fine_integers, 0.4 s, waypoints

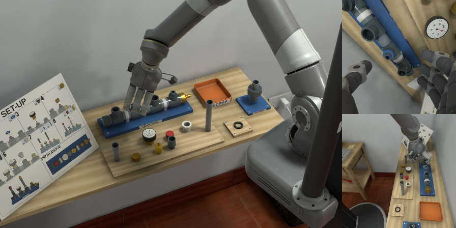R 686 127 142, 29 8 -95, -60 79 -12, 92, tips 0 -65 176, 30 49 178, 0 50 178, -30 51 178. Base. Camera -484 941 1395, 56 -46 -68, -64 -77 -1
68575,12687,14250,-9283,26799,-316,9228,0,-6535,17556,3034,4923,17773,0,5023,17787,-3034,5121,17796,0,0,0

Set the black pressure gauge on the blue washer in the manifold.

64394,14011,12887,-6485,27622,23,6816,0,-4815,17570,3034,4173,17773,0,4250,17787,-3034,4257,17797,8,0,-2
